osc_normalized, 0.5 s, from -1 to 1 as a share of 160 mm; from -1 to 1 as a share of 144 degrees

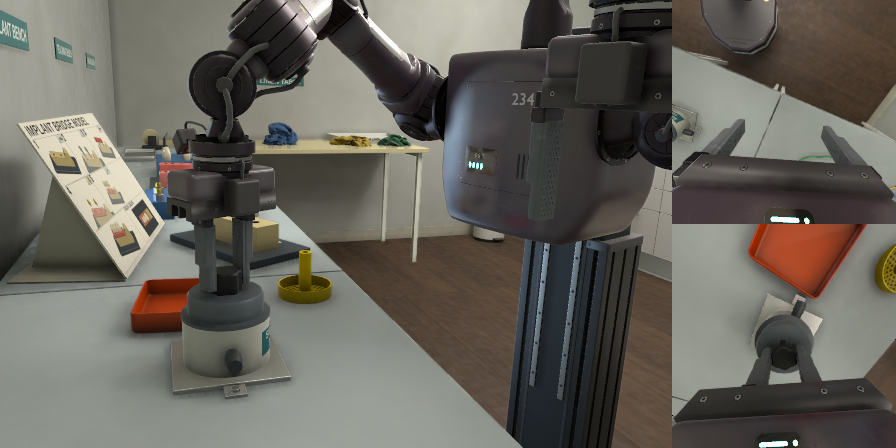R 573 -19 105, 0 0 -100, -98 -18 0, 34. L 450 352 230, 0 0 -100, 0 100 0, 110. Base. Camera 829 548 310, -57 -79 -23, -81 58 2

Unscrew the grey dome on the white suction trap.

[0.001, -0.002, 0.002, 0.000, 0.000, 0.414, 1.00, 0.000, 0.000, 0.000, 0.000, 0.000, 0.000, -1.00, 0.000, 0.000, 0.000]
